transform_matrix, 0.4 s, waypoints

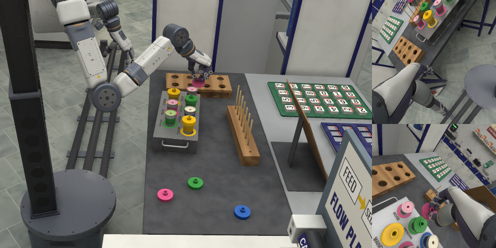R 521 -241 197, 3 3 -100, 100 4 3, 7, tips 16 37 123, 24 60 125, 6 59 124, -11 43 55, -22 42 50. L 267 82 130, -23 18 -96, -78 55 29, 96, tips 15 12 123, 21 -106 124, 4 -106 125, -13 -107 122, -28 -104 102. Base. Camera 1 -1544 953, 29 77 -57, 95 -30 7
right matrix: -0.044 0.999 0.027 0.521 0.999 0.044 0.032 -0.241 0.031 0.028 -0.999 0.197; gripper: 0.007; thumb: 0.016 0.037 0.123; index: 0.024 0.060 0.125; middle: 0.006 0.059 0.124; ring: -0.011 0.043 0.055; little: -0.022 0.042 0.050
left matrix: -0.575 -0.784 -0.233 0.267 -0.818 0.547 0.179 0.082 -0.013 0.293 -0.956 0.130; gripper: 0.096; thumb: 0.015 0.012 0.123; index: 0.021 -0.106 0.124; middle: 0.004 -0.106 0.125; ring: -0.013 -0.107 0.122; little: -0.028 -0.104 0.102
base: 0.000 0.000 0.000

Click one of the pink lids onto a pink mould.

right matrix: -0.089 0.996 0.023 0.523 0.995 0.088 0.038 -0.182 0.036 0.026 -0.999 0.171; gripper: 0.000; thumb: 0.017 0.046 0.120; index: 0.023 0.054 0.123; middle: 0.006 0.054 0.122; ring: -0.011 0.042 0.056; little: -0.021 0.041 0.051
left matrix: -0.575 -0.784 -0.233 0.267 -0.818 0.547 0.178 0.083 -0.012 0.293 -0.956 0.130
